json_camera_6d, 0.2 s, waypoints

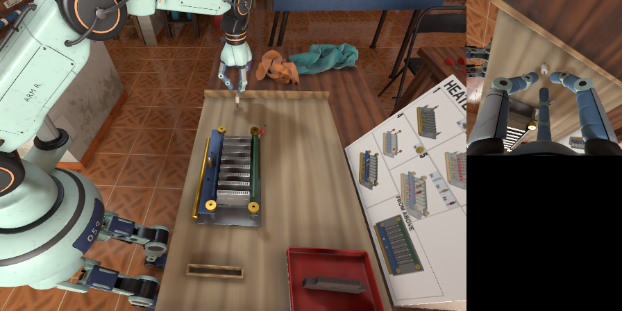R 13 -238 787, 4 64 77, 100 3 -7, 24, tips 0 -20 147, 17 10 147, -18 10 147. Base. Camera 566, -3 -63 -77
{"arm": {"position": [0.013, -0.238, 0.787], "rotation": [0.067, -0.768, 0.637, 0.997, 0.029, -0.071], "gripper": 0.024, "thumb": [0.000, -0.020, 0.147], "index": [0.017, 0.010, 0.147], "middle": [-0.018, 0.010, 0.147]}, "base": [0.000, 0.000, 0.000]}

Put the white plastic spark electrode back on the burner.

{"arm": {"position": [0.013, -0.234, 0.792], "rotation": [0.067, -0.772, 0.632, 0.997, 0.026, -0.074], "gripper": 0.024, "thumb": [0.000, -0.020, 0.147], "index": [0.017, 0.010, 0.147], "middle": [-0.018, 0.010, 0.147]}, "base": [0.000, 0.000, 0.000]}
